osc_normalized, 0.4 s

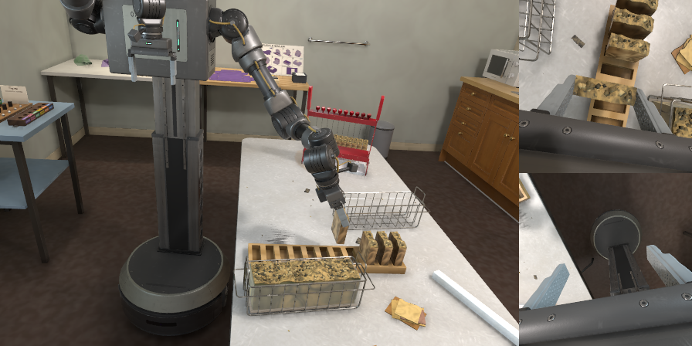R 313 45 494, 0 0 -100, 0 -100 0, 110. L 462 660 159, -5 46 -88, 100 10 -1, 78. Base. Camera 1415 416 750, -90 -2 -44, -5 100 7

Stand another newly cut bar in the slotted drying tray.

[0.000, 0.000, 0.000, 0.000, 0.000, 0.000, -1.00, 0.131, 0.272, -0.220, 0.008, 0.003, 0.015, -0.19, 0.000, 0.000, 0.000]
